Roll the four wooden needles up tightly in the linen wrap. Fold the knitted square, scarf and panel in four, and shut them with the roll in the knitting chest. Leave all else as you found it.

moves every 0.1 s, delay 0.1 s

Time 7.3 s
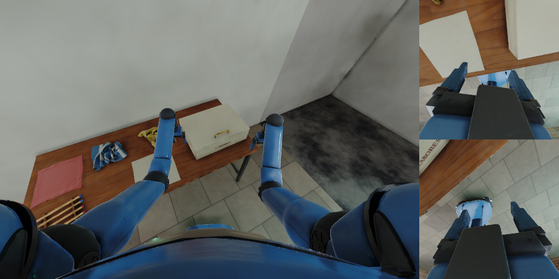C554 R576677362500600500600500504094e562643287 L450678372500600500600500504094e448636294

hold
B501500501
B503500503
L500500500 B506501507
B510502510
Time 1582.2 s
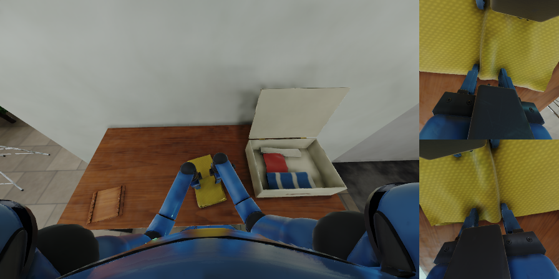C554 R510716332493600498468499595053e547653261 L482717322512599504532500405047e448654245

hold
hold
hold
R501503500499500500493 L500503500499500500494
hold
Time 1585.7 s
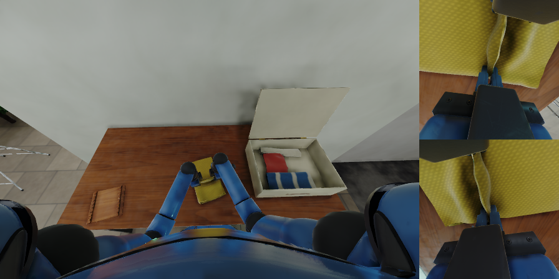C554 R510716332492600499469499595009e547653260 L482717322512599504532500405010e448654245

R502494500 L499494499
R502487500501500499500 L499486499501500500500
R502479500502500499500 L499479500502501500500
R502474499502501500500 L499475499502501501500
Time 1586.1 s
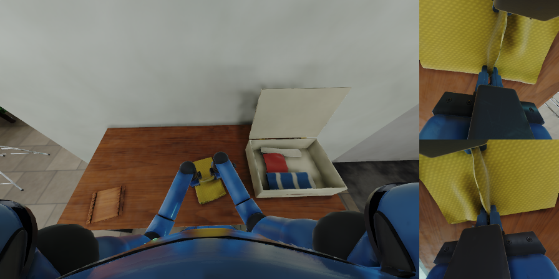C554 R510710331493600500468498595009e548653258 L481711322512599506532501405010e448654243

R503473499503501500500 L500473499503501501500
R504472500504502499500 L501472501504502500500
R505472501505503499500 L502472503505503501500
R507472501506504500500 L503472504506504501500
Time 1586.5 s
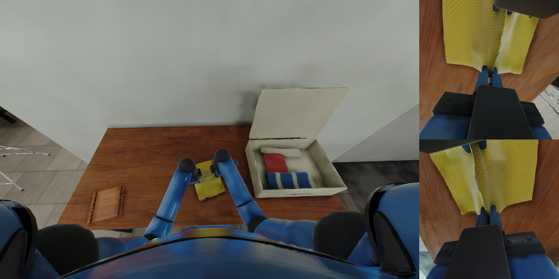C554 R511698331493600506471492595009e549653256 L482699322512599511529507405010e448654242

R508472501507504500500 L504472505507505501500
R508472501508504500500 L504472505507505501500
R508473501508505499500 L505472504507504501500
R509473502507505499500 L506472505508504501500
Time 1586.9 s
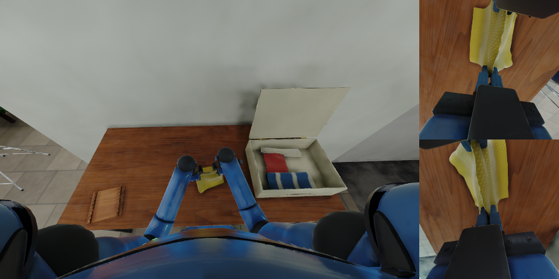C554 R514686331493598517477482596009e550654253 L484686324512597520523517404010e448654243

R510472502507504500500 L506472506508504501500
R511473502508504500500 L508473506508504501500
R513474503509504500500 L510473506508504501500
R514474503509504501500 L511473507508503502500
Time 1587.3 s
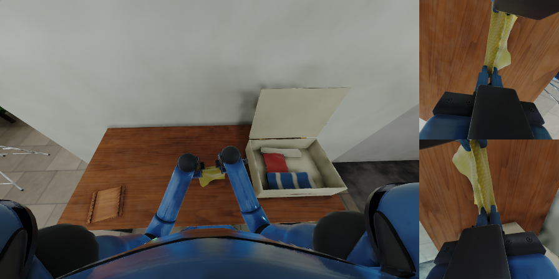C554 R518674332493596528482471594009e551654250 L488674327513594530518528406010e449654244

R515474503509504501500 L512474507509503502500
R516474504509504501500 L513474507509504502500
R515474504508504501500 L513474507509504502500
R515474503508504501500 L512474507509503502500
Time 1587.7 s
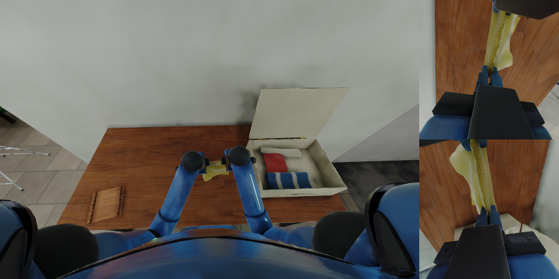C554 R524663333492592539488460591009e552654249 L494663330513590541512540409010e452654248

R515474503509504501500 L513473507509503502500
R516474503509504501500 L513473507509503502500
R516474504509504500500 L513474506509503502500
R514475503509504500500 L512476506508503502500
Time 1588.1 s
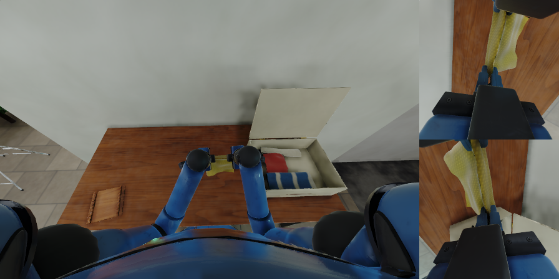C554 R530653334492587549492450587009e553654248 L499653332513585550508550414010e455653251

R513478503508504501500 L510478506507503501500
R510483502506503501500 L507483504506502501500
R507488502504502500500 L505488503505501501500
R505493501 L502493502
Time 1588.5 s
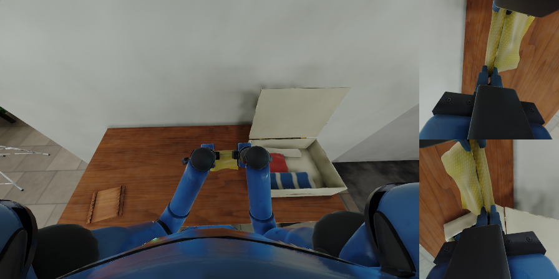C554 R534645335493582557496442582009e553654248 L504645334514581558504558418010e459652255

L500497501
hold
hold
hold
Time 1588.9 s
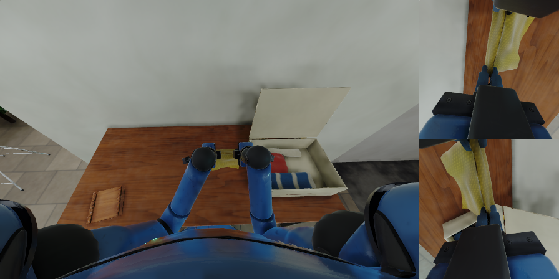C554 R535644335494581558497442581009e553654249 L504644334514580558504558419010e460652255

hold
hold
hold
hold
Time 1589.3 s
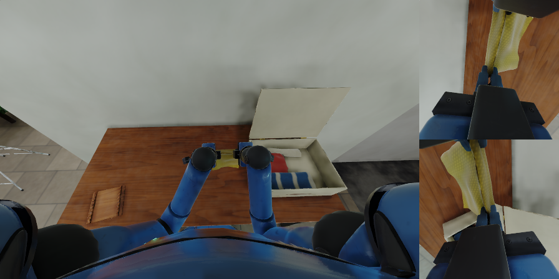C554 R535644335494581558497442581009e553654249 L504644334514580558504558419010e460652255

hold
hold
hold
hold
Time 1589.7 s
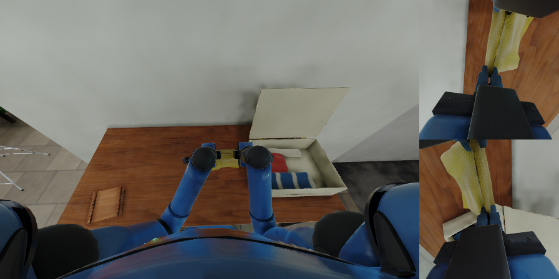C554 R535644335494581558497442581009e553654249 L504644334514580558504558419010e460652255

hold
hold
hold
hold
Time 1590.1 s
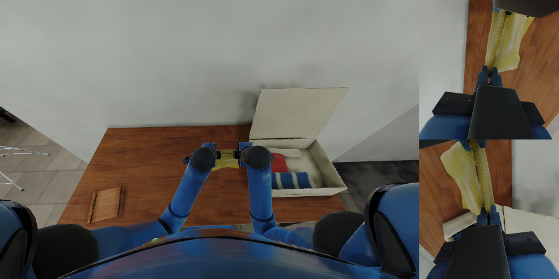C554 R535644335494581558497442581009e553654249 L504644334514580558504558419010e460652255

hold
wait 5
B500497500
B500490500
B500483500
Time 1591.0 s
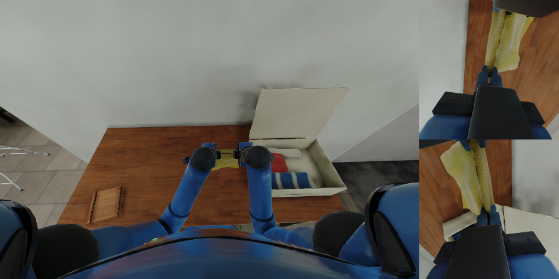C554 R535644335494581558496442581009e554654249 L505644334514580558504558419010e461652255

B500476500
B500469500
B500463500
B500459500
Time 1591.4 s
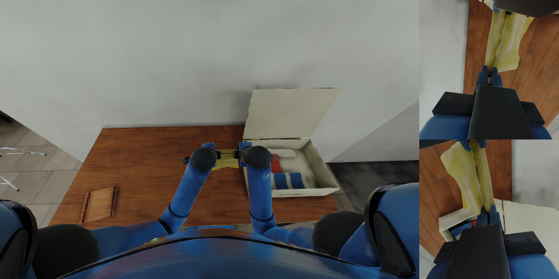C554 R535644335494581558496442581009e553654249 L504644334514580558504558419010e460652255

B500455500
B500450500
B500447500
B500444499
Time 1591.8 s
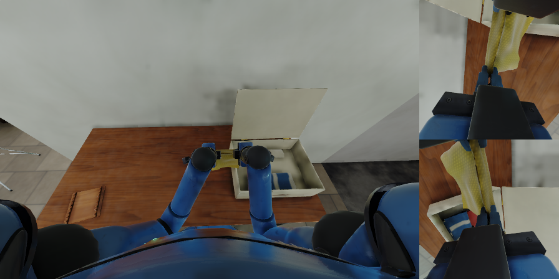C554 R535644335494581558496442581009e554654249 L504644334514580558504558419010e460652255

B501443499
B501442500
R501499501501501500500 B500443500
B500444500
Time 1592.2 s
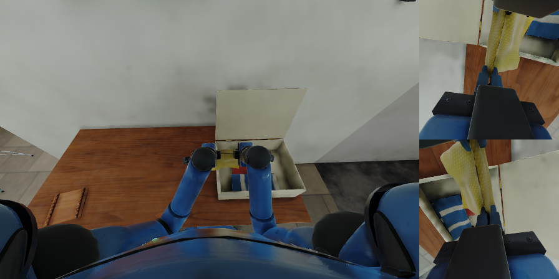C554 R535644335494581558497442581009e553654248 L504644334514580558504558419010e459652255

B500446500
B500449500
B500453500
B500457499
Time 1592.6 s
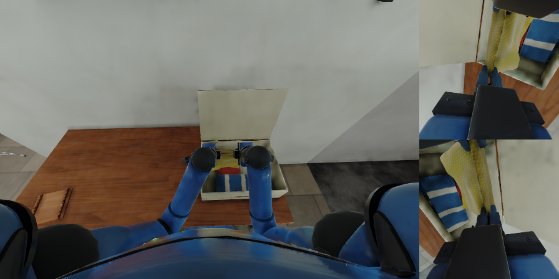C554 R534644336493581558497442581009e550654249 L504644334514580558504558419010e457652255

B500462499
B500468500
B500474500
B500480500
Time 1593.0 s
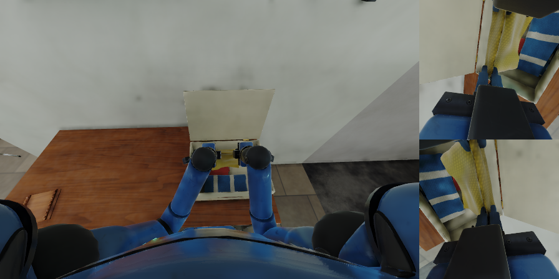C554 R534644336493581558497442581009e552654249 L504644334514580558504558419010e459652255

B500487500
B500494500
hold
hold
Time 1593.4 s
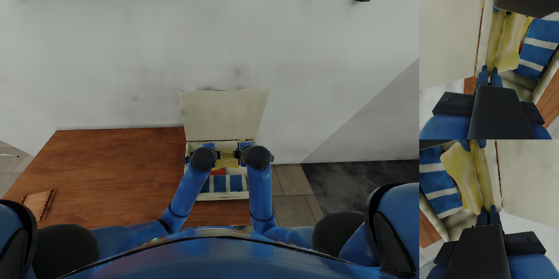C554 R534644336493581558497442581009e552654249 L504644334514580558504558419010e459652255

hold
hold
hold
R501500500500500500500 L501500500500500500500
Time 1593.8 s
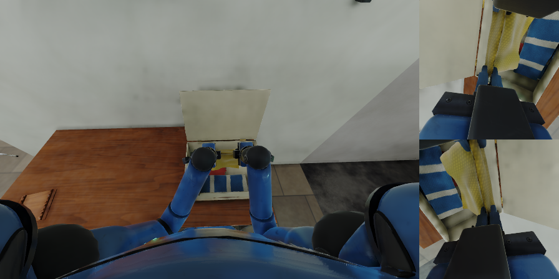C554 R535644336494581558497442581009e553654249 L504644334514580558504558419010e460652255

hold
hold
hold
hold
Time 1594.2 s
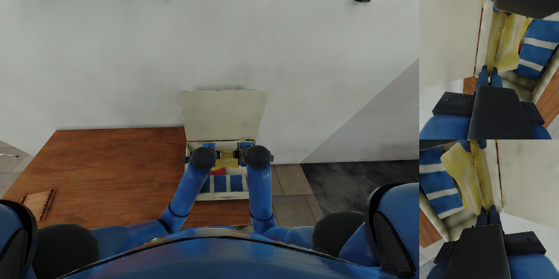C554 R535644335494582557496442582009e553654249 L504644334514581557504558418010e460652255

hold
hold
hold
hold
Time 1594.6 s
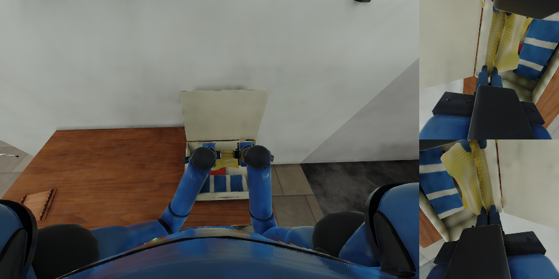C554 R534644336494582557497442582009e553654249 L504644334514581558504558418010e460652255

hold
R501500499 L500500499
R504502498500500500500 L503502498500500500500
R508505496498501500500 L507505496498500500500
R513510493497501499500 L512510493497500500500
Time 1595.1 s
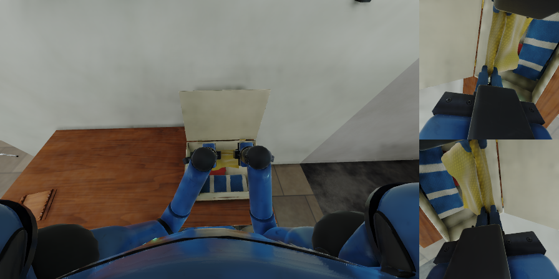C554 R536645335493582557496443582009e553654248 L505645334515581557504557418010e460652255

R516513491496501499500 L516513491496501500500
R518516489495501499500 L519515489495501500500
R520517488494501499500 L520516488494500500500
R521517487493500499500 L521517487493500500500
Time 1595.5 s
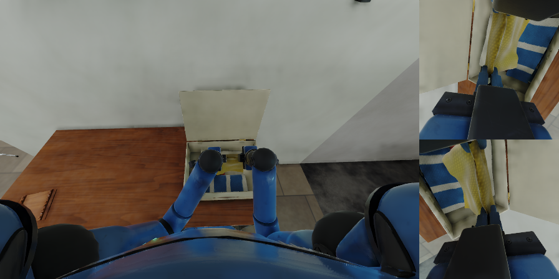C554 R541650332495585552497448585009e554654244 L511650331515584552504552415010e461652255

R521517487493500499500 L521517486493501500500
R519518486494501499500 L520517485494501500500
R518517485495501499500 L519517484495501499500
R518516483496500499500 L518517483496500499500
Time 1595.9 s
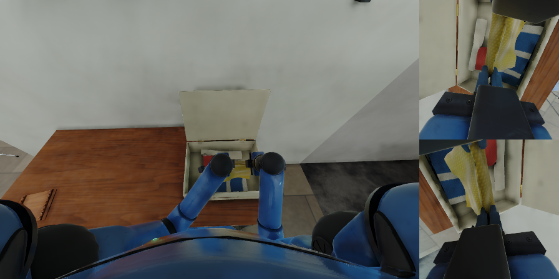C554 R551659325496590543496457590009e554654235 L521658324515589543504543410010e463651254

R517516483496500499500 L517516483496500500500
R515515484496501499500 L516515483496501500500
R514513486496501499500 L514513486496501500500
R511510489497500500500 L510510490497500500500
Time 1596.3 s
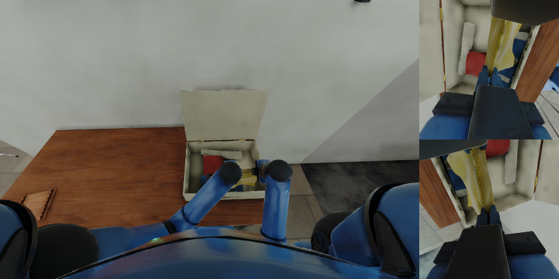C554 R558666318497592538496462592009e552653228 L529666317515591538504538408010e464652253

R508508493497500500500 L507507493
R504506496 L503506496498500500500
R501506499498500499500 L501505499
R500508500498500499500 L500507500497500500500
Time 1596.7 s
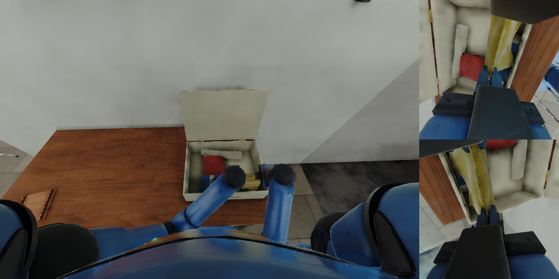C554 R561669315497594535496465593009e551653226 L531669314515592536504536407010e464652252

R500509501497500500500 L499510500497500500500
R500511502497500500500 L499511502497500499500
R501512503497500500500 L500512504497500499500
R501510506497500500500 L501510507497500500500
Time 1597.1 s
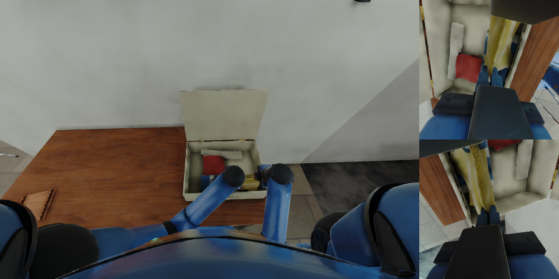C554 R561674316497595532496468595009e551653227 L531673315516593532504532405010e464652252

R502508510497500500500 L501508509
R502506512 L501505511498500500500
R501504512498500499500 L500504512497500500500
R500502512498500499500 L500503513
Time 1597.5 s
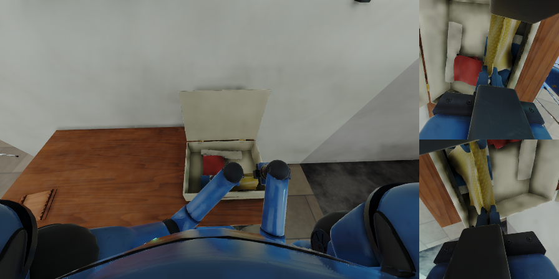C554 R562677320497596529496471596009e552654232 L532677319516594530504529404010e465651255

R500501513498500500500 L500501513498500500500
R500501513497500500500 L499501512498500500500
R500501512 L499501513498500500500
R500501513498500500500 L500501513498500500500
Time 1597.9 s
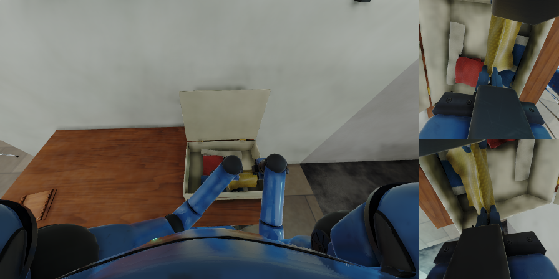C554 R562678326497597526496474597009e554654240 L532678325516595527504527404010e468650259

R500501513498500500500 L500501512498500500500
R500501512498500500500 L500501512498500500500
R501501510498500499500 L500501510498500500500
R500501507 L499500508
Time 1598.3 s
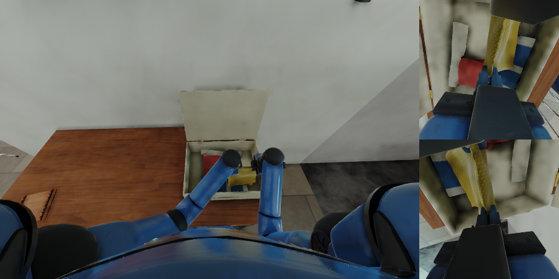C554 R562679332497597523496476597009e554654246 L532678331516596524504524403010e469648263

R500500505499500500500 L499500505499500500500
L500500502
hold
R500500500
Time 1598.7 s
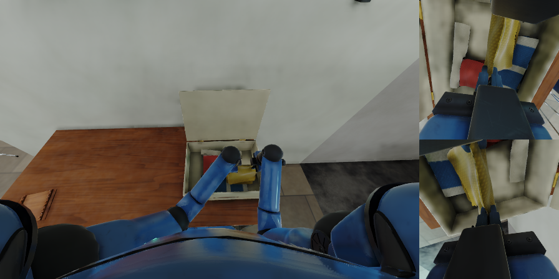C554 R562679334497597523496477597009e555654248 L532679333516596523504523403010e470648264

hold
hold
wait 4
R500501502 L499501502
R500503504499500500500 L499503504499500500500
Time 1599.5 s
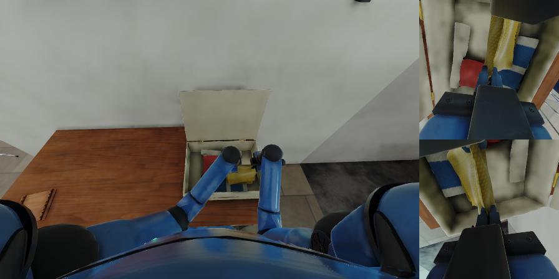C554 R562679334497597523496477597009e555654248 L532679333516596524504523403010e470648264

R500506506 L500505507
R500507508 L499507509
R500508510498500499500 L499508510499500500500
R500509511 L500509510498500500500
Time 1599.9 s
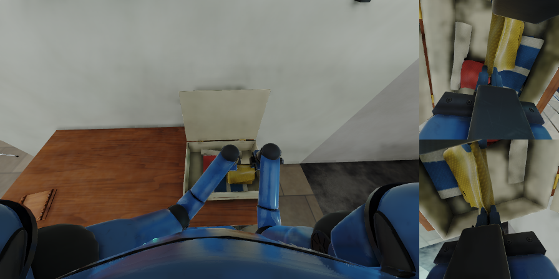C554 R562682338497598521496479598009e555654251 L531682337516596523504522403010e470647266

R500510511498500500500 L500510510
R500511509498500500500 L499511510498500500500
R500511508498500500500 L499511509497500500500
R500511509497500500500 L499511509497500500500
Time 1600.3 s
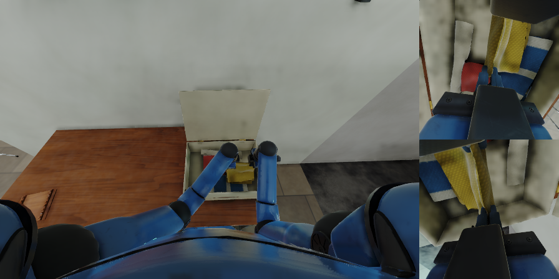C554 R561687342497598519496481598009e555654255 L531687341516597519504519402010e472645269

R500511508497500499500 L499511508497500500500
R500512508497500499500 L499512508497500500500
R500512508497500500500 L499512508497500500500
R500512507497500500500 L499512507497500500500
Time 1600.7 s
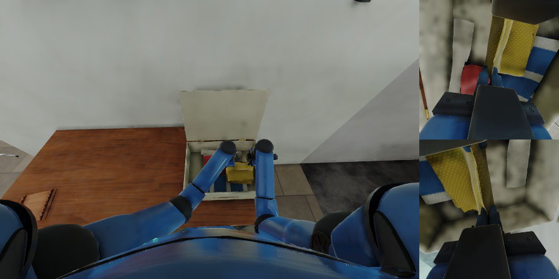C554 R561692346497599515496485599009e556653260 L531692345516597515504515401010e473644273

R500512507497500499500 L500512507497500500500
R500512507496500499500 L500512507497499500500
R500513506496500500500 L499512506497499500500
R499512507497500500500 L499512506496500500500
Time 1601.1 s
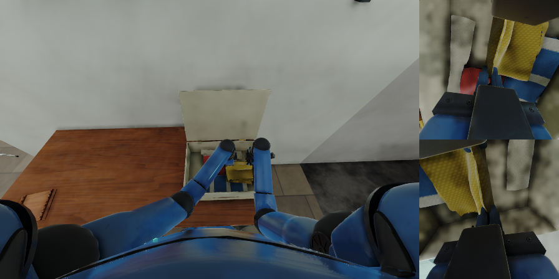C554 R561698349498600510496490599009e556652265 L531698348516598512505511401010e474642277

R499512506497500500500 L499512506496500500500
R500513506496500500500 L499513506496500500500
R500513506496500500500 L500513506496500500500
R500512506496500499500 L500512506496500500500
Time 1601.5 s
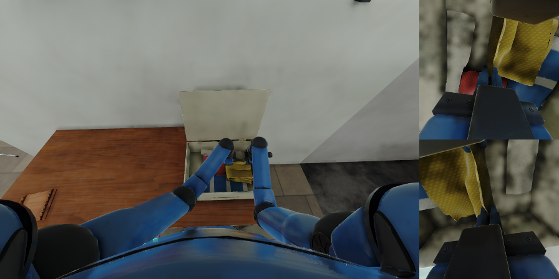C554 R561704352498600505496495600009e556651270 L531704351517598506504505400010e476638282

R500512505496500499500 L499511506497500499500
R500511504497500500500 L499510505497500499500
R500508503498500500500 L499508503
R500505502 L500505502498500500500
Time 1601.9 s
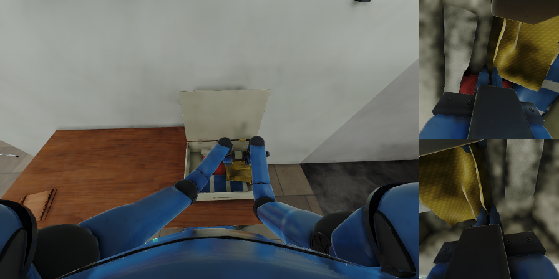C554 R561709354498600500496500600009e556649274 L531708353518598502504501400010e477635286

L499503500
R501502500
R501501500499500500500 L500501499500500501500
hold
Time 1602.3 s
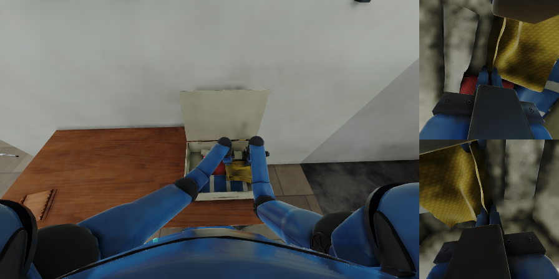C554 R561709354498600500496500600009e557649275 L531709353518598501504501400010e478634287

hold
hold
R501501499500500500511 L500500500499500500510
R501500499500500500523 L500499500499500500522
R501499500 L500498501
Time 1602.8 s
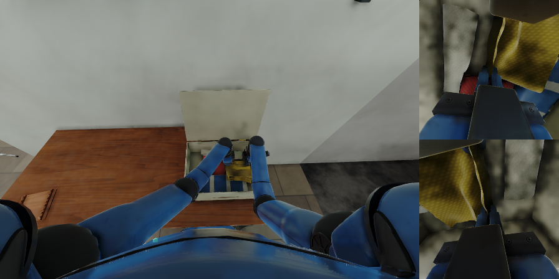C554 R561709354497600500496500600011e557649274 L531709353517598501504500400010e478634287

R500498501500500499516 L500498501500500500526
R500496502 L500496502
R500495503 L499494503
R500493507501500500500 L500492507501500500500
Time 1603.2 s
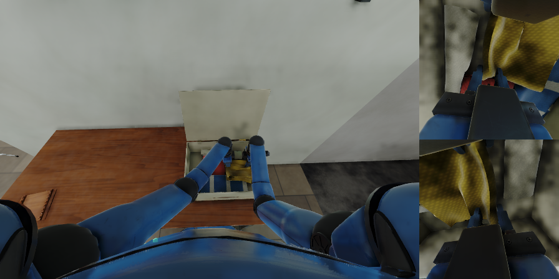C554 R561708355498600500496500600036e556649275 L531708354517598501504500400036e478634287

R499492510502500500500 L500492510502500500500
R499492512503500500500 L500493512503500500500
R499493513504500501500 L499493513504500501500
R500491512504500501500 L499491513504500501500
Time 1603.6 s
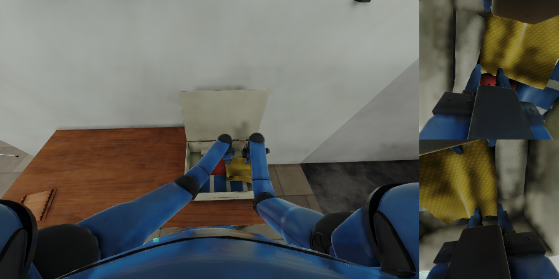C554 R561705359498600504496496600036e557648278 L531705358517598505504504400036e478632289

R500488511504500500494 L500488511504500500494
R500483506504500500500 L500483506504500500500
R499480500503500500478 L499480499503500500478
R500483488 L500483489
